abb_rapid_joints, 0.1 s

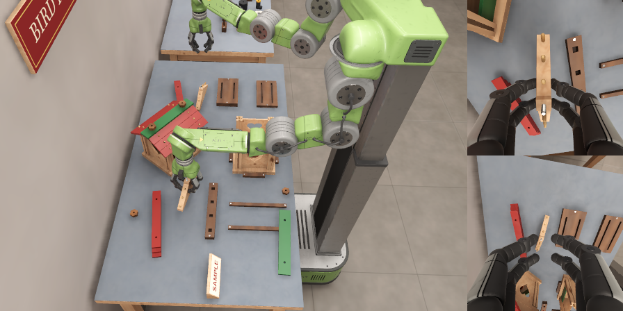R joints 30 13 64 27 132 132 -88, 529 -457 247, 0 0 -100, -99 -17 0, 19, tips 18 -18 147, 18 18 146, -18 18 146, -18 -18 146. L joints -2 -5 63 33 34 -108 21, 536 185 110, 1 1 -100, -96 27 -1, 14, tips 19 13 146, 18 -17 146, -18 -16 146, -18 14 146. Torso joints 839. Base. Camera 365 954 1254, 1 -62 -78, -100 -2 1
T_ROB_R: MoveAbsJ [30.2,13.4,63.6,27.4,132.2,131.7,-87.9], vmax, fine, tool0;
T_ROB_R: g_MoveTo 19.4;
T_ROB_R: Set_thumb [18.4,-17.9,146.8];
T_ROB_R: Set_index [18.4,17.5,146.1];
T_ROB_R: Set_middle [-18.4,17.6,146.4];
T_ROB_R: Set_ring [-18.4,-18.1,146.4];
T_ROB_L: MoveAbsJ [-1.8,-5.3,62.7,32.7,34.2,-108.4,20.7], vmax, fine, tool0;
T_ROB_L: g_MoveTo 14.0;
T_ROB_L: Set_thumb [18.5,12.6,146.3];
T_ROB_L: Set_index [18.4,-17.4,145.9];
T_ROB_L: Set_middle [-18.4,-15.8,145.9];
T_ROB_L: Set_ring [-18.4,14.3,145.8];
Set_torso [839.1];
Set_base [0.0,0.0,0.0];

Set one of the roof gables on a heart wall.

T_ROB_R: MoveAbsJ [30.2,13.4,63.6,27.4,132.3,131.6,-87.8], vmax, fine, tool0;
T_ROB_R: g_MoveTo 19.6;
T_ROB_R: Set_index [18.4,17.6,146.0];
T_ROB_R: Set_middle [-18.4,18.6,146.4];
T_ROB_R: Set_ring [-18.4,-19.0,146.4];
T_ROB_L: MoveAbsJ [-9.4,-12.7,69.6,36.1,36.7,-113.3,18.8], vmax, fine, tool0;
T_ROB_L: g_MoveTo 0.0;
T_ROB_L: Set_thumb [18.4,-5.8,137.7];
T_ROB_L: Set_index [18.4,7.8,133.7];
T_ROB_L: Set_middle [-18.4,9.8,133.5];
T_ROB_L: Set_ring [-18.4,-10.3,133.7];
